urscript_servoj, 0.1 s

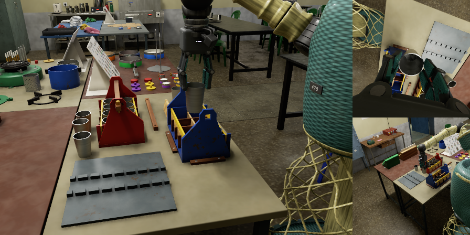R joints 125 28 70 114 117 77 -13, 603 13 1093, 1 0 -100, 100 0 1, 55. Torso joints 607. Base. Camera 808 785 1337, -17 -90 -41, -98 20 -1
servoj([2.1882, 0.4934, 1.2164, 1.9943, 2.0471, 1.3361, -0.2201])
rq_move(129)
set_torso([0.607])
set_base([0.000, 0.000, 0.0000])

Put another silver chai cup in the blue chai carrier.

servoj([2.2045, 0.6102, 1.2068, 2.0665, 2.0350, 1.3749, -0.2538])
rq_move(144)
set_torso([0.608])
set_base([0.000, 0.000, 0.0001])
